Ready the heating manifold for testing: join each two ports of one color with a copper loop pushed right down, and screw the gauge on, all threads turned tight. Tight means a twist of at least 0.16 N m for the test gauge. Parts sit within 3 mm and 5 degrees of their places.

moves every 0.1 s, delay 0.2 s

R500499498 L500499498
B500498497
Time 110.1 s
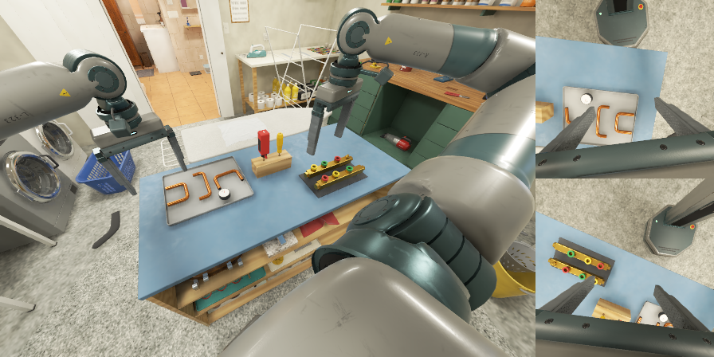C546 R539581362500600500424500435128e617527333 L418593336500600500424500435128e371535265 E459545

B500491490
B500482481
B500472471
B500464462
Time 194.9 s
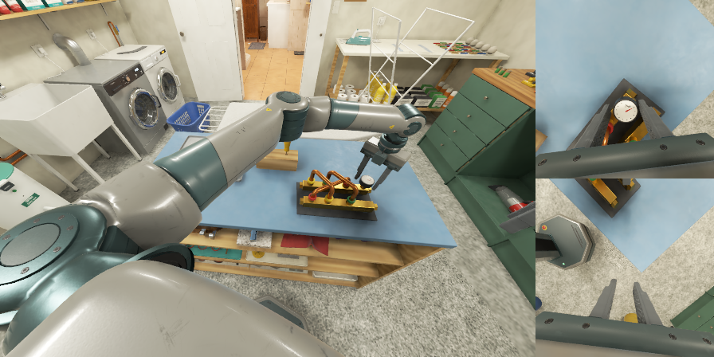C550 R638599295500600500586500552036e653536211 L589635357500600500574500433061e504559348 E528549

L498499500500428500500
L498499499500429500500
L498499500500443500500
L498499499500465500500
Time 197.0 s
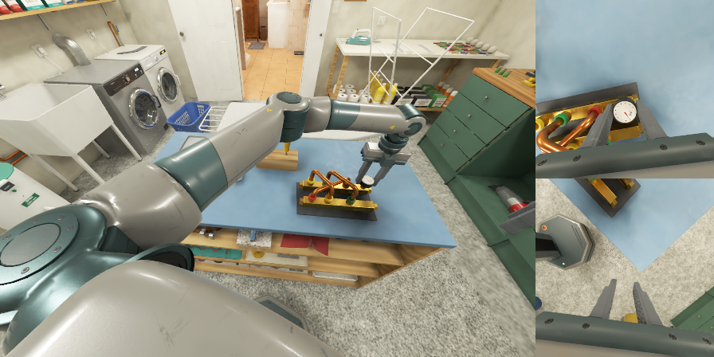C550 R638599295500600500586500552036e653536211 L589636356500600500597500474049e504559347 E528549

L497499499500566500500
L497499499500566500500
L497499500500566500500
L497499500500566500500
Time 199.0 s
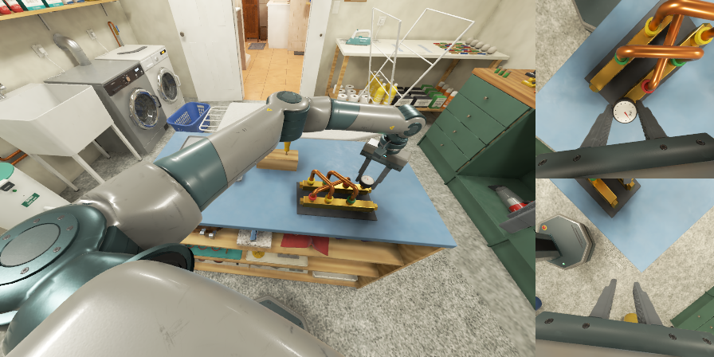C550 R638599295500600500586500552036e653536212 L589636356500600500427500568049e504559348 E528549

hold
hold
hold
L499499500500500500500
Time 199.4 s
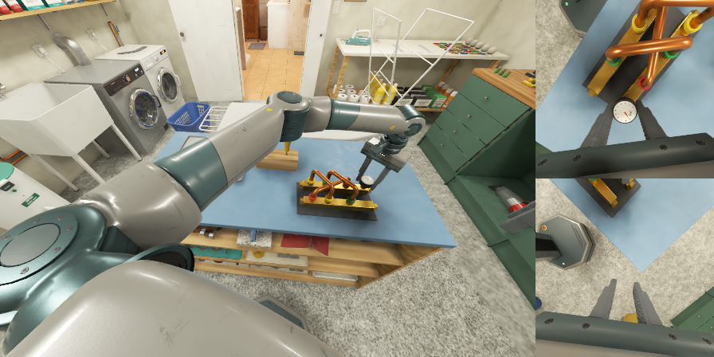C550 R638599295500600500586500552036e653536212 L589636356500600499435500576049e504559347 E528549

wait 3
L499499500500500500523
hold
hold
L498499499
L498498499
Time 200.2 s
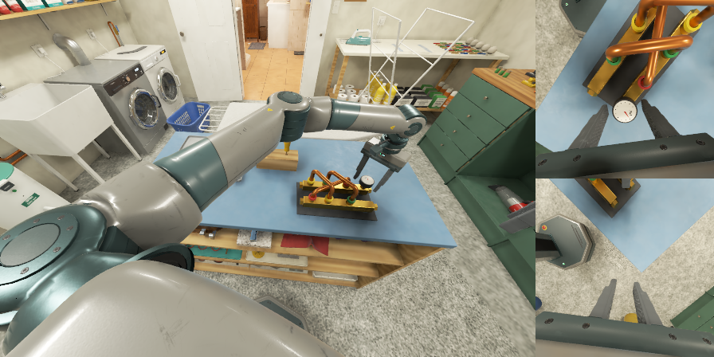C550 R638599295500600500586500552036e653536211 L589636356500600499435500576072e504559347 E528549

L498492500
L498483501501500499500
L498468502
L498455501
L499447500500500500500
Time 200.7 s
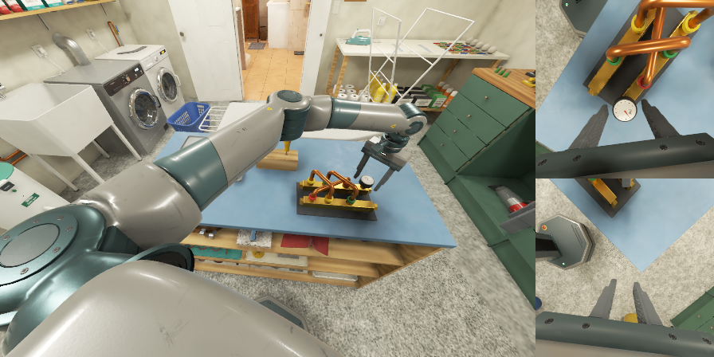C550 R638599295500600500586500552036e653536211 L589634356500600500435500576072e504558347 E528549

L499448499
L499457499
L498470499
L498483499
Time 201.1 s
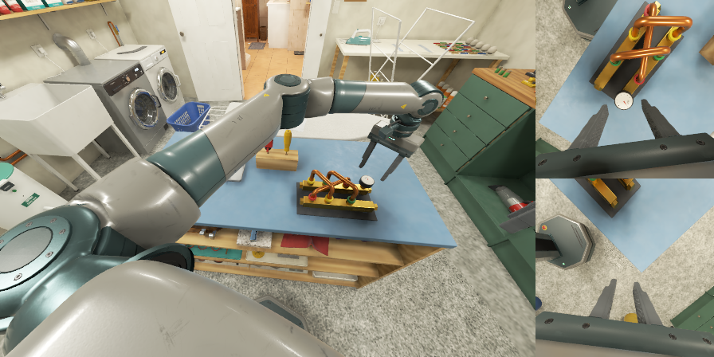C550 R638599295500600500586500552036e653536211 L589618357500600500435500576072e503549348 E528549

hold
hold
hold
hold
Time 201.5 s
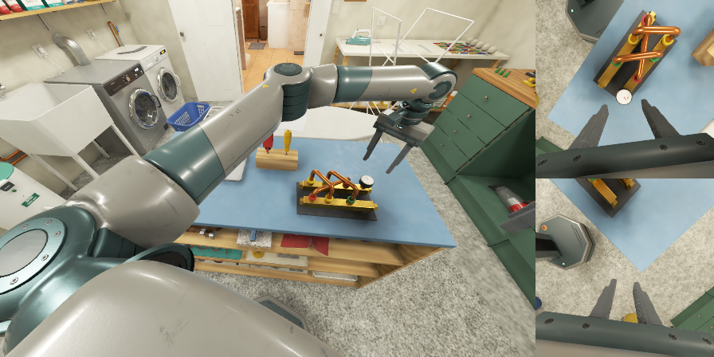C550 R638599295500600500586500552036e653536211 L589611357500600500435500576072e503544348 E528549

hold
hold
hold
hold
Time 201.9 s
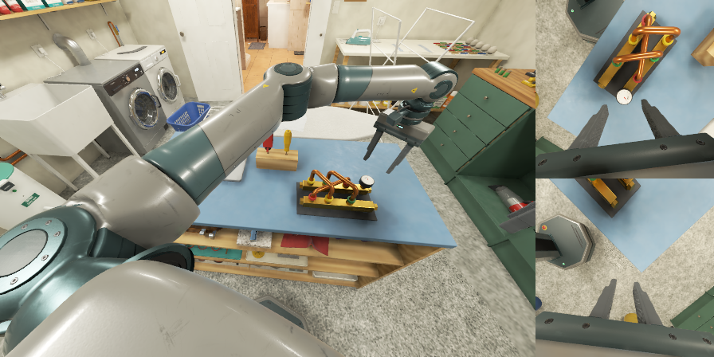C550 R638599295500600500586500552036e653536211 L589611357500600500435500576072e503544348 E528549

hold
hold
hold
hold
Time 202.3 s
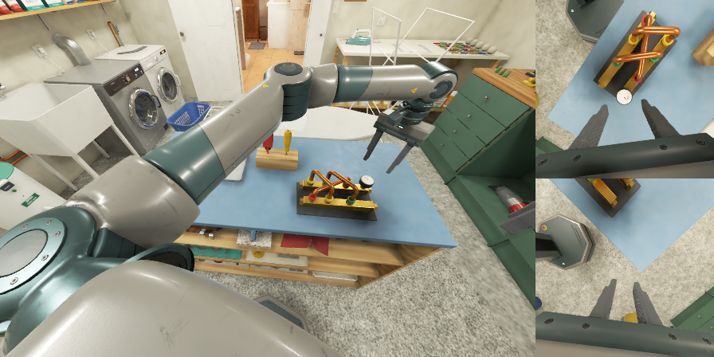C550 R638599295500600500586500552036e653536211 L589611357500600500435500576072e503544348 E528549

done
